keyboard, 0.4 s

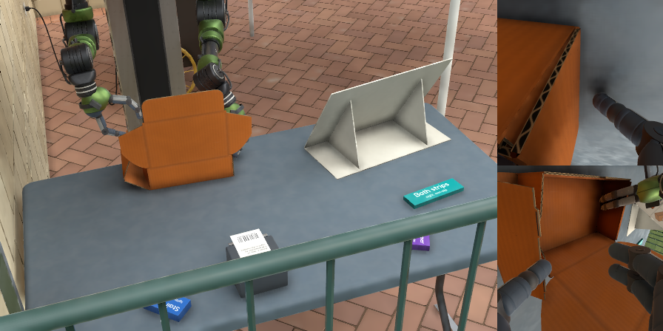R -392 959 1630, 73 69 2, 65 -70 31, 56, tips 0 -38 145, 12 36 147, -12 36 147. L -118 1115 1697, -9 89 -44, 97 17 14, 24, tips 0 21 145, 12 -20 147, -12 -20 146. Base. Camera 1876, -3 57 82, 100 5 0

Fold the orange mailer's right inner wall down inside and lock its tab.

R> a55 f64 i1 q3 l16
